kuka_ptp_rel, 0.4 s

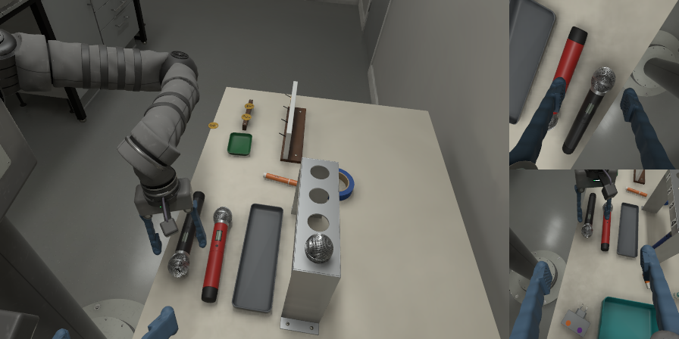R joints 34 58 -3 126 -104 113 -85, 390 -215 321, 7 73 -68, 96 14 24, 124. L joints 73 27 -79 122 -147 119 -29, 406 33 131, 9 -8 -99, -98 -17 -8, 79. Camera 547 -357 777, 2 69 -73, 100 2 4

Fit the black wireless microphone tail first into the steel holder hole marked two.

L: PTP_REL {A1 5.59, A2 -10.15, A3 -11.17, A4 -9.01, A5 2.51, A6 2.99, A7 -7.60}
L: GRIP(74.0)
